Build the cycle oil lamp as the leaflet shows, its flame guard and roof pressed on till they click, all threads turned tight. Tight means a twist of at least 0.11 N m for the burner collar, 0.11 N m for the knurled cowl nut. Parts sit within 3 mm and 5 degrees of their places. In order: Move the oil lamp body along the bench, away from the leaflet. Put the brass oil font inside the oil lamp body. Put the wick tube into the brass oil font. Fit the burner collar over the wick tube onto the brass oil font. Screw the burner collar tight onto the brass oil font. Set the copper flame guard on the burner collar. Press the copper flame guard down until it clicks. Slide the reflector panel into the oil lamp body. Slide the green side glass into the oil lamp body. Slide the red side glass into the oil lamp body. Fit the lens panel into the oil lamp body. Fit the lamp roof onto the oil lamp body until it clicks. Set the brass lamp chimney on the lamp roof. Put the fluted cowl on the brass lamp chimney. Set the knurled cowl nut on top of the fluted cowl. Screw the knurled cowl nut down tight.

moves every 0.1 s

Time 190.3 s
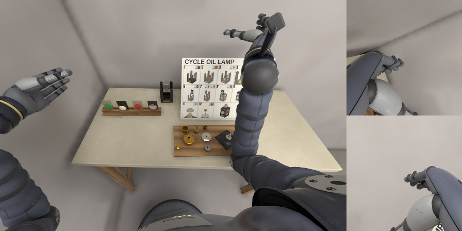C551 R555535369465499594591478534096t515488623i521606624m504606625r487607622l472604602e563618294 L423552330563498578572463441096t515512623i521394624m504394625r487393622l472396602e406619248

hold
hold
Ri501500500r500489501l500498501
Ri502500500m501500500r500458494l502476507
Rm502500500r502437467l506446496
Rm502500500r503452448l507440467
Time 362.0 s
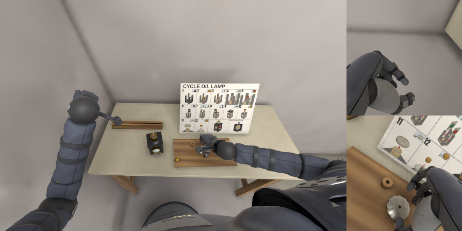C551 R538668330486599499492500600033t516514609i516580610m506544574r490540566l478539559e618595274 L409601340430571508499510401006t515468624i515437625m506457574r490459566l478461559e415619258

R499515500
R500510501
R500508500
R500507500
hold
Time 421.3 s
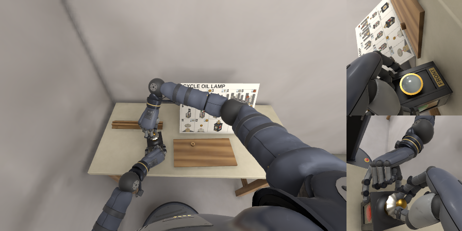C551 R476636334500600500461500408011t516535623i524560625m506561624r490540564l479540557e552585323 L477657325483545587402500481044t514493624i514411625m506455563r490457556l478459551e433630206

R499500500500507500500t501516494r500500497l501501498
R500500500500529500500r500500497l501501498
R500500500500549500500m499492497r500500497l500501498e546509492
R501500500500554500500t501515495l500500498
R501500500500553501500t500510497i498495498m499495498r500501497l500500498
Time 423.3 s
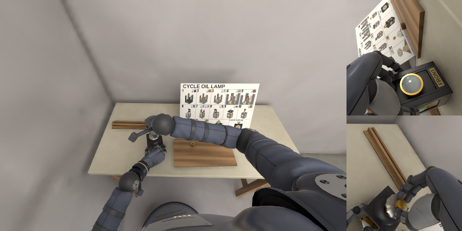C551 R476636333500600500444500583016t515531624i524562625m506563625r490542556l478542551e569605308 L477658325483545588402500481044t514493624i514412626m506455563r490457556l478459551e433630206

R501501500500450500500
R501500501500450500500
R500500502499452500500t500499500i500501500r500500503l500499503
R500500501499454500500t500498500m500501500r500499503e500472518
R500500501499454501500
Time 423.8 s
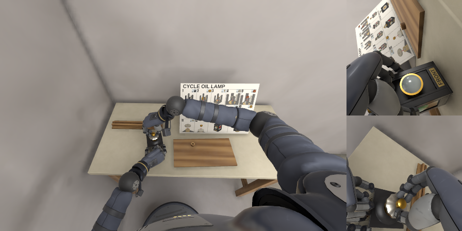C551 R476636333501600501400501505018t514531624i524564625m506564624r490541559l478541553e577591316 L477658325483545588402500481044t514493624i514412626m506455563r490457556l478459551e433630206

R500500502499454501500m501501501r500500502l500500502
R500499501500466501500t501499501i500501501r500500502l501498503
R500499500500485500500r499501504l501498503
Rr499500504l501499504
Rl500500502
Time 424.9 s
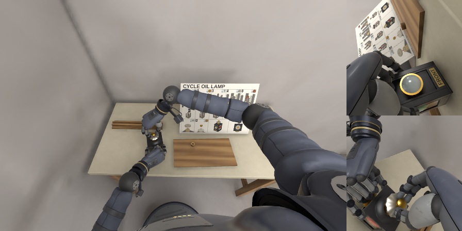C551 R476636333500600500409500458013t515533624i524561625m507562625r490540566l479539559e571587320 L477658325483545587402500481044t514493624i514412626m506455563r490457556l478459551e433630206

Rt502515495i498492498l501500497
R500500500500513500500t502512496i499493498r500500497l501501497
R500500500500532500500i499493498m500496498r500500497l501501498e519508491
R500500499500544500500l500500498e517525480
R500500499500548501500t502513496r500501497l500500498e510532476
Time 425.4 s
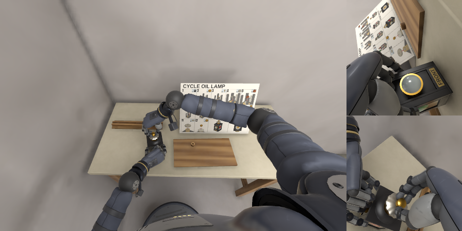C551 R476636333500600500400500498011t515535624i524560625m506561624r490540561l479540554e576592316 L477657325483545587402500481044t514493624i514412626m506455563r490457556l478459551e433630206

R500500500500549501500t502516495i498492498m500494498l500500498
R499500500500549500500t502517494i498491497m500492497r500501497l500501498
R499500500500550500500
R499500501500551500500t503515495i498492497m500493497r500501498l500501499
R499500501500551499500t503513496i499493498l500501499
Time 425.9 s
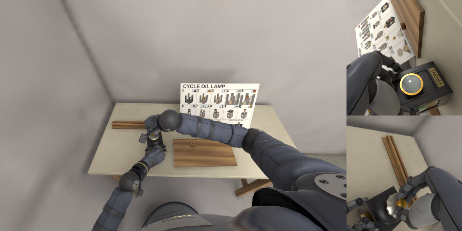C551 R476636333499600499439500579010t514535624i524560625m506561625r490541557l478541552e570607306 L477658325483545588402500481044t514493624i514412626m506455563r490457556l478459551e433630206

R499499501500551499500t503512496i499494498m500494498r500501499e456516492
R499499501500541499500t502507498i499497499m500497499 Lt503478498
R500499501501519499500t500501500i499500500m500499500r500499500l500499501
R501500501501494499500t500499500i500502500m500501500
R501500501500469499500t500498500i500503500m500503500
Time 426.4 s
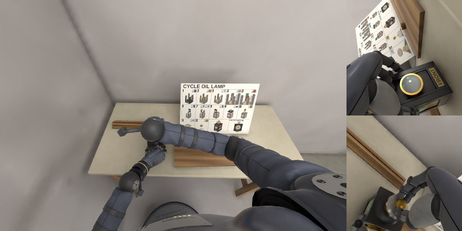C551 R476636333499600501485499599014t514532624i524561625m507562625r490541557l478541552e558612303 L477658325483545588402500481044t514493624i514412626m506455563r490457556l478459551e433630206

R501500500500454499500e541480514
R501501500500449500500
R501500500500458500500t501501500i500496500m500496500r500499510l501499508
R501499501500478501500t501500500
Ri500495500m500496500r500500507
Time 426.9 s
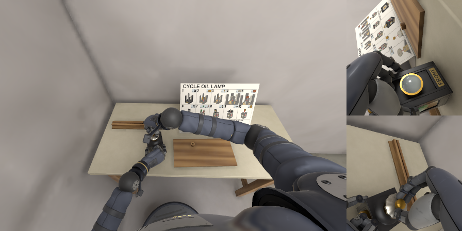C551 R476636333499600501423499564015t515531624i524561626m507561625r490540564l479539558e574602309 L477658325483545587402500481044t514493624i514412626m506455563r490457556l478459551e433630206

Rt500502500i500499500m499500500
Rt501508498i499497499m500498499r500500498l500500499
Rt501512497i499495498m500496498r500500497l501500497
R500501500499510499500r500500497
R499501500499531499500t501512496i499493497m499495498r500500497l501500497
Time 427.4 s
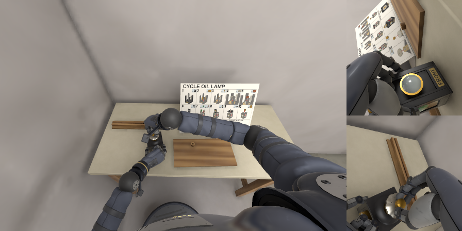C551 R476636333500600500431500573011t515534624i524560625m506560624r490540563l479539557e573603309 L477658325483545587402500481044t514493624i514412626m506455563r490457556l478459551e433630206

R499500499500546500500r500500497
R499500500501552500500t502514495i498493497m500495498r500500497l500500498e456521488
R499500500501543500500t501507498i499496499m500497499r500500499l500500499
R499499500500522500500t500501500i500499500m501500500r500500502l500500501
R500499500t501498500i500501500m500502500r500500502
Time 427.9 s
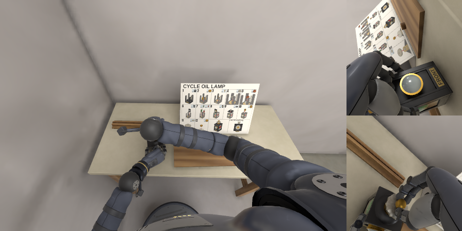C551 R476636333499600500492500600012t513533624i524560625m506560625r491540562l479539556e556612303 L477658325483545588402500481044t514493624i514412626m506455563r490457556l478459551e433630206

R500500500500501499500t501497500i500503500m500503500
R500500500
hold
R500500500500490500500i500502500m500501500r500500501l500500501
R501500500500469500500t500499500m500502500r500500502l500500502
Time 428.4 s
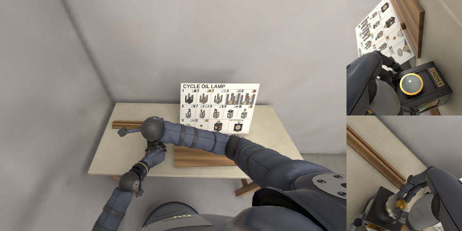C551 R476636333500600500479500598018t514530624i524564625m506563625r491540563l479539557e557612304 L477658325483545588402500481044t514493624i514411626m506455563r490457556l478459551e433630206

R502500501500453500500e544481513
R501500500500448500500r500500502l500500502
R501499500500457501500t501504501i500496501m500496501r499500502
R500499501500478502500i500496501m500496501
Rt501504500i500494500m500496500
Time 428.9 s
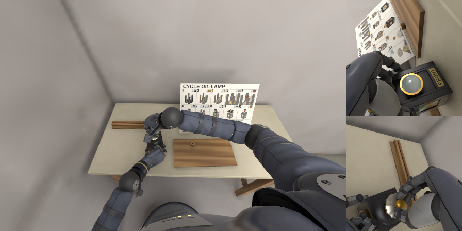C551 R476636333500600500423499563014t515532625i524561626m506561626r490540566l478539559e574602309 L477657325483545587402500481044t514493624i514412626m506455563r490457556l478459551e433630206

Rt501503499i499496499
R500500500500500500500t501511497i499494498m500496498r500501498l500500499
Rt502518494i498491497m500493497r500500497l501500497
R500500500500510500500t502520493i498490496m500492496
R499500500500531500500t502520493i498489496m499491496r500500497l501501498
R499500500500547500500r500500497l501500498e465520490
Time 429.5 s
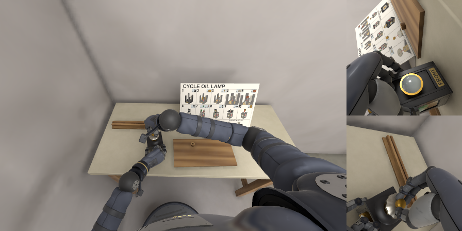C551 R476636333499600500438500578009t514534624i524559625m506559625r490540562l479540556e570606307 L477657325483545587402500481044t514493624i514412626m506455563r490457556l478459551e433630206

R499499500500552500500t504520493l500500498
R499499500500543500500t503511496i499495498m500496498r500500499l500500499
R500499500500522499500t501501500i499500500m501500500r500500501l500500501
R500499500500506499500t501499500i500502500m501502500
Rt501497500i500503500m500502500
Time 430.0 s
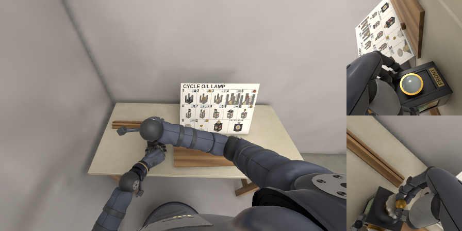C551 R476636333499600500492500600012t512533624i524560626m506561625r490540561l479540556e556612303 L477658325483545588402500481044t514493624i514412626m506455563r490457556l478459551e433630206

Rt501497500i500504500m500503500r500500501
Rt501497500m500503500
Ri500503500m500502500l500500501
Rt501499500r500500502l500500502
R500500500500490500500t501499500m500501500
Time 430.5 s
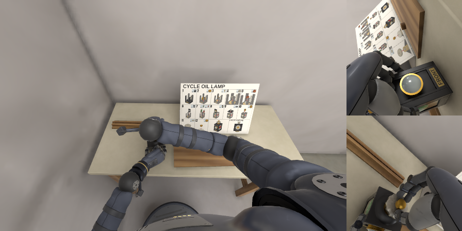C551 R476636333500600500492500600020t513529624i524565625m506564625r490540563l478540557e555612303 L477658325483545588402500481044t514493624i514412626m506455563r490457556l478459551e433630206

R500500500500469500500i499500500r500500502l500500502e531488510
R502500501500453500500t501499500r500500502
R502500501500448500500t501500500
R501500501500458501500t501505500i500495500m500496500r500501501l501499501
R500499500500478501500
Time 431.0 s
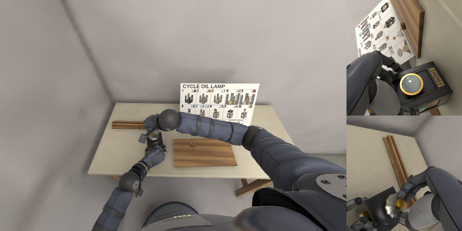C551 R476636333500600500426500568019t515530624i524564626m506564625r490540566l478539559e573603309 L477658325483545587402500481044t514493624i514412626m506455563r490457556l478459551e433630206

Ri500494500m500496500
R500500500t500499500i500499499m500496500
Rt501505499i499497499m500499500
Rt501511496i499495498m500497498r500500497l500500498
Rt501514495i499493498m500496497l501500497
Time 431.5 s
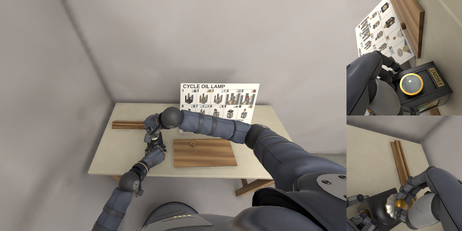C551 R476636333500600500423500563011t515534624i524560625m506560625r490540564l479539558e574602309 L477658325483545588402500481044t514493624i514412626m506455563r490457556l478459551e433630206

Rt501513496r500500497
R500500500500510500500i499493498m500495498r500500497l501501497
R499500500500531500500r500500497
R499500500500547500500r500500497l500500498e465520490
R499500500500552500500t503514496i498492498m500494498r500500497l500500498
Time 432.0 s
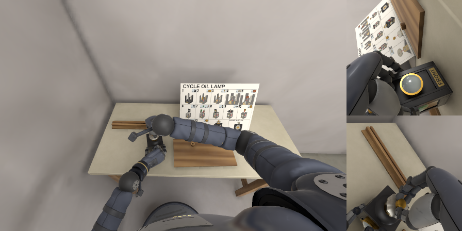C551 R476636333499600500463500593011t514534624i524559625m506560625r490540560l479539554e566608306 L477658325483545587402500481044t514493624i514412626m506455563r490457556l478459551e433630206

R499500500500543500500t504516495i498492497m499493497l500500498
R500499500500522499500t504518494i498491497m499492497r500501498l500501498
R500500500500506499500
Rt505518494r499501499l500501499
Rr499501499l500501499
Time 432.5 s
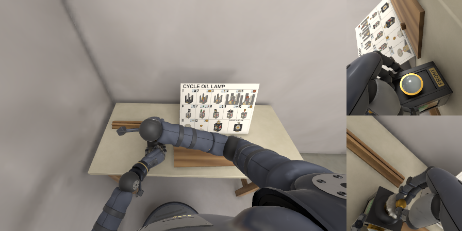C551 R476636333499600500492500600010t514535624i524559625m505560625r490541557l478541552e555612303 L477658325483545588402500481044t514493624i514412626m506455563r490457556l478459551e433630206

Rt503510497i499495498m500496498r500501499
Rt500501500i500499500m500499500r501500500l500499500
Rt500499500i500501500m500501500l500499501
Rt500498500i500503500m500503500r500499501
Rt500497500i500504500m500504500
hold
Ri500502500m500501500r500500501l501500501
Rt501499500i499501500r500500502
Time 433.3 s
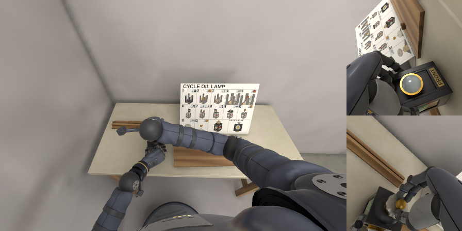C551 R476636333500600500492500600019t513530624i525564626m506564625r490541558l478540553e555612303 L477658325483545588402500481044t514493624i514412626m506455563r490457556l478459551e433630206

R500500500500490500500t502499500i499501500r500501504l501498503
R501500500500469500500m501500500r500500504l500499505e531489510
R502500501500453500500
R502500501500448500500r499500502l500500503
R501499501500458501500t500505500i500494500m500496500r499499504l500500502
